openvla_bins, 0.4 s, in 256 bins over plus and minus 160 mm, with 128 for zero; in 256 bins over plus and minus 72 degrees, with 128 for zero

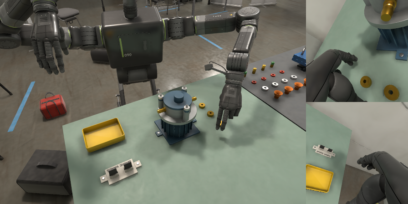R -284 -133 621, 5 76 65, 17 63 -75, 96, tips 15 -12 123, 21 106 124, 4 106 125, -13 107 122, -28 104 102. L 276 61 793, 5 76 64, 35 -62 71, 96, tips 15 13 123, 24 -106 124, 6 -104 125, -10 -40 66, -21 -39 59. Base. Camera 1417, -5 -76 -65

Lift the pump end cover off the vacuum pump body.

128 128 128 128 128 128 255 128 128 128 128 128 128 128 128 128 128 128 128 128 128 128 128 114 115 128 129 129 231 128 118 130 128 134 130 128 134 128 128 128 128 128 128 128 128 128 128
